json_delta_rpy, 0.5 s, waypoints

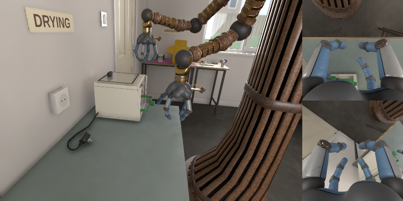R 653 -177 252, 0 0 -100, 0 100 0, 60, tips 0 -39 179, 40 0 179, 0 40 179, -40 0 179. L 370 217 57, 1 1 -100, -80 60 0, 160, tips 0 40 178, 39 0 179, 0 -139 161, -40 -1 178. Base. Camera 332 1003 450, 20 -90 -39, -97 -24 6

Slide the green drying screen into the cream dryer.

{"right": {"position": {"x": 0.2, "y": 0.4, "z": -0.6}, "rotation": {"roll": -0.1, "pitch": 0.0, "yaw": 0.0}, "thumb": {"thumb_x": 0.0, "thumb_y": -0.1, "thumb_z": 0.0}, "index": {"index_x": 0.4, "index_y": 0.0, "index_z": 0.1}, "middle": {"middle_x": 0.0, "middle_y": 0.4, "middle_z": 0.1}, "ring": {"ring_x": -0.4, "ring_y": 0.0, "ring_z": 0.1}}, "left": {"position": {"x": 76.1, "y": 12.2, "z": -4.1}, "rotation": {"roll": 0.0, "pitch": 0.4, "yaw": 0.3}, "grip": 0.83, "thumb": {"thumb_x": 0.0, "thumb_y": 0.0, "thumb_z": -0.1}, "index": {"index_x": 0.5, "index_y": -0.1, "index_z": 0.5}, "middle": {"middle_x": -0.8, "middle_y": -1.4, "middle_z": -1.0}, "ring": {"ring_x": 0.1, "ring_y": 0.0, "ring_z": 0.1}}, "base": {"forward": 0.0, "left": 0.1, "turn_left": 0.0}}
